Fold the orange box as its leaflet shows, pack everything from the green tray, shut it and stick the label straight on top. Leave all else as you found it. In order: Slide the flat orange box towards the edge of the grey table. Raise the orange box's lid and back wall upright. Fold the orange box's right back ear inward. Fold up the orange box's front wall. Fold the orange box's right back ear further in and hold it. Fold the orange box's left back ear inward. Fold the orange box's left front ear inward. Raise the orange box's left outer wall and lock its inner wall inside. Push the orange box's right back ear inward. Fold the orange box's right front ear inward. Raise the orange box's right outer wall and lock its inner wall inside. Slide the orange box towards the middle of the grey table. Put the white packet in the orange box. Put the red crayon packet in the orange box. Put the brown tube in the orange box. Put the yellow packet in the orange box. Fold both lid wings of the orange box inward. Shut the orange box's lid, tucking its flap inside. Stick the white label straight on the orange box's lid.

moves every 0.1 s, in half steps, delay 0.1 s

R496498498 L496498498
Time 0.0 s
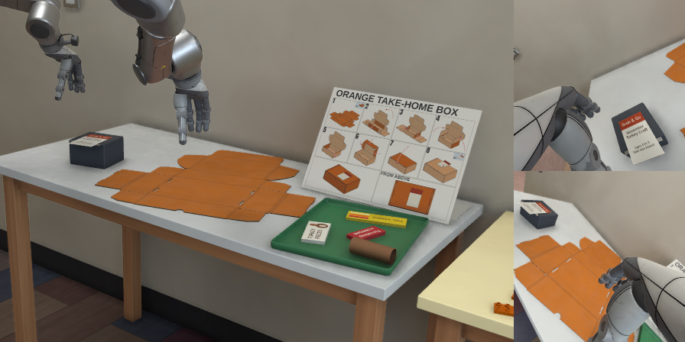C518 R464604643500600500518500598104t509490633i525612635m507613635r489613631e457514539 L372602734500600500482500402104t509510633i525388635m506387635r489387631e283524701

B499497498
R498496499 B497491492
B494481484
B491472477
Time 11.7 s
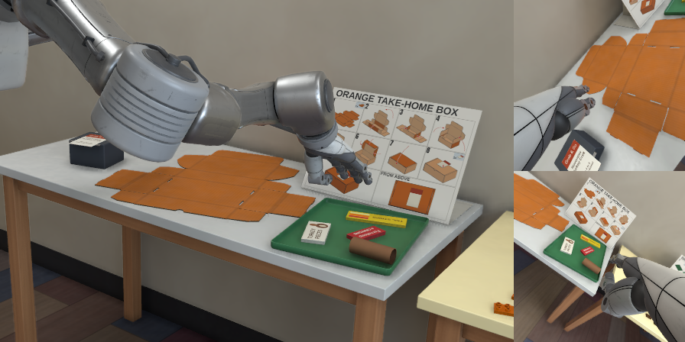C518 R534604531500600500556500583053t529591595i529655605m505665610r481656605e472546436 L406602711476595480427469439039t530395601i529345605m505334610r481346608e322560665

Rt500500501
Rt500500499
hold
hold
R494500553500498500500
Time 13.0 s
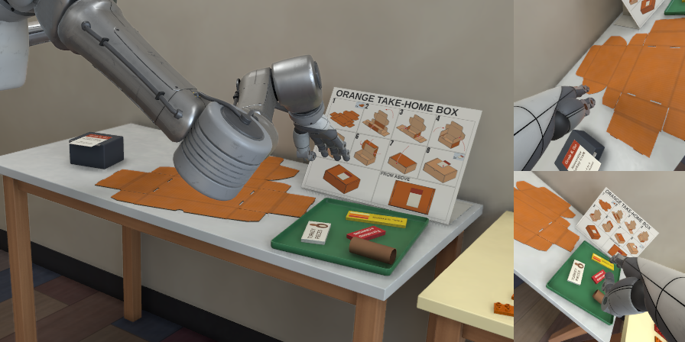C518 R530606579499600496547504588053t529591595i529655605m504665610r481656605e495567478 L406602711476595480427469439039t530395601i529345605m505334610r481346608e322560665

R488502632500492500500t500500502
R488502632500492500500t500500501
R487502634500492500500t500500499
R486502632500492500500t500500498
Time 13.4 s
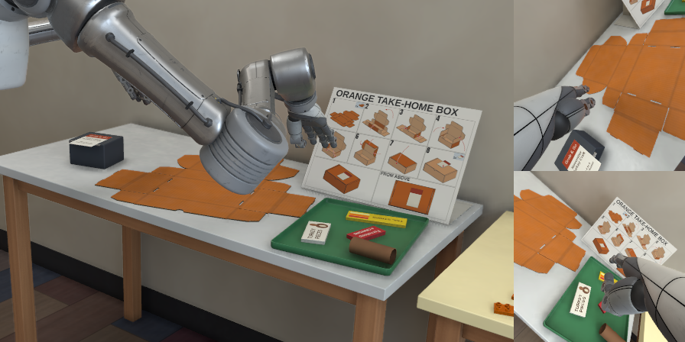C518 R528607604498600495543505590053t529591596i529655605m504665610r481656605e500571498 L406602711476595480427469439039t530395601i529345605m505334610r481346608e322560665

R486504632501492498500
R486504632503494499500
R488504632502494501500t500500501
R488504632500492500500t500500502
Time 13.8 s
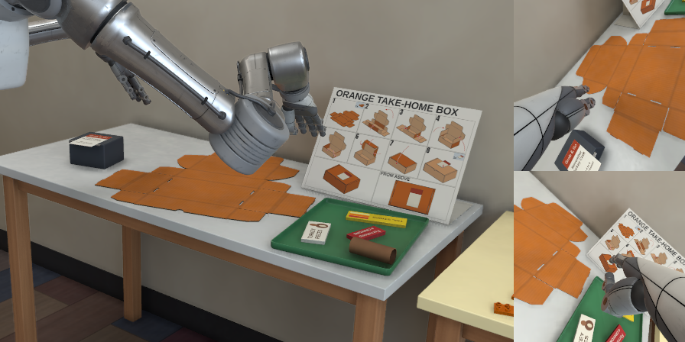C518 R525608632498600494538506592053t529591594i529655605m504665610r481656605e500571526 L406602711476595480427469439039t530395601i529345605m505334610r481346608e322560665

R488504632500492500500t500500501
R487504630501492498500t500500499
R487502621503494499500
R491500576503496499500
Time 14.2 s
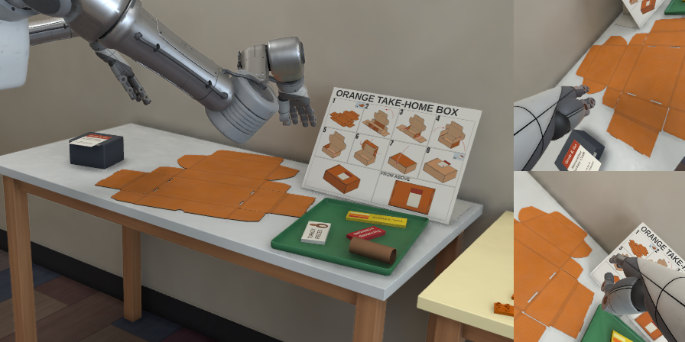C518 R522609663498600492532508594053t529591595i529655605m504665610r481656605e494563560 L406603711476595480427469439039t530395601i529345605m505334610r481346608e322560664

R496500527
Rt500500501
Rt500500502
Rt500500501
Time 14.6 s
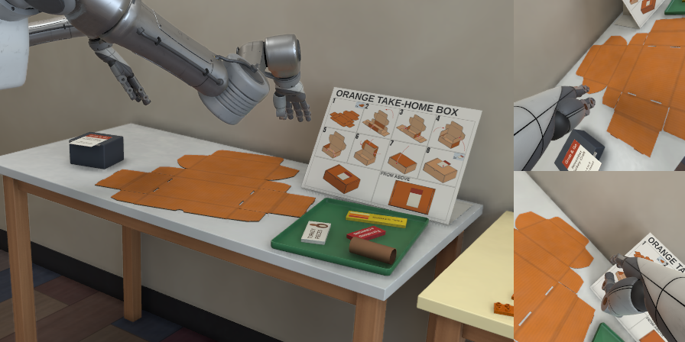C518 R521609670498600493531507595053t529591595i529655605m505665610r481656605e492562564 L405603711476595480427469439039t530395601i529345605m505334610r481346608e322560664

Rt500500499
R501502498
R502502496
L499496497
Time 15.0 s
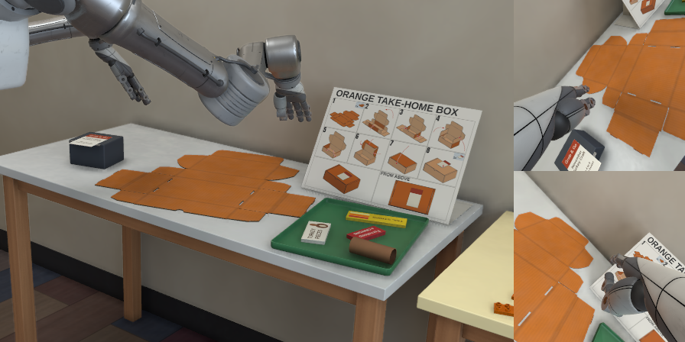C518 R522609670498600493531507595053t529591595i529655605m505665610r481656605e492562564 L405603711476595480427469439039t530395601i529345605m505334610r481346608e322560664

Rt500500501
Rt500499502
Rt500500501
R499500497t500500499 L499500497
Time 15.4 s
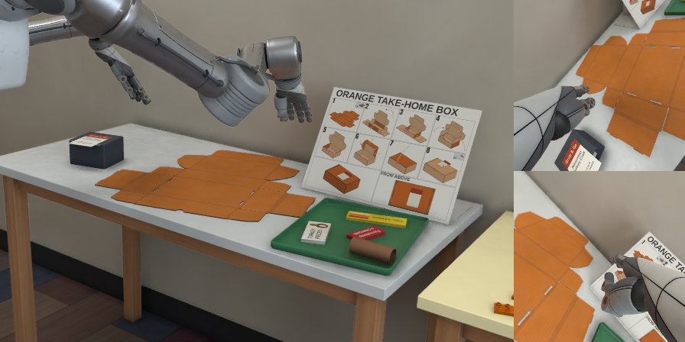C518 R522609670498600493531507595054t529590596i529655605m505665610r481656605e492562564 L405602711476595480427469439039t530395601i529345605m505334610r481346608e322560665

R499508497e498506508 L499508497e505508503
R499520497e498518508 L499520497e505522503
R499534497e497532510 L499532497e506534501
R499544497t500500501e496538509 L501542498e507542499
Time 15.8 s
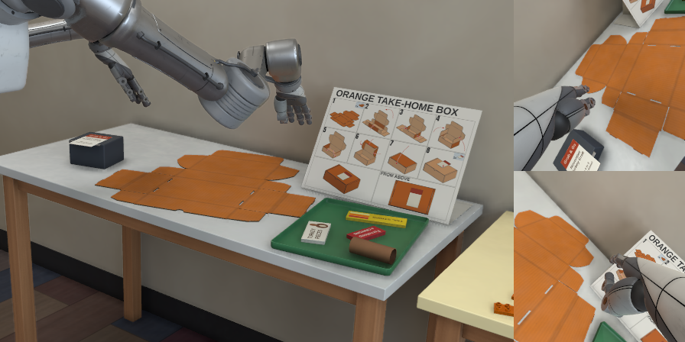C518 R522612670498600493531507595053t529591595i529655605m504665610r481656605e492564564 L405605711476595480427469439039t530395601i529345605m505334610r481346608e322562665

R499552497t500500502e493542510 L499552497e507546499
R499546497t500500501e496540509 L499548497e507544499
R498540499t500500499e497538510 L499540497e506542501
R499538497t500500498e498538508 L499538497e506542501
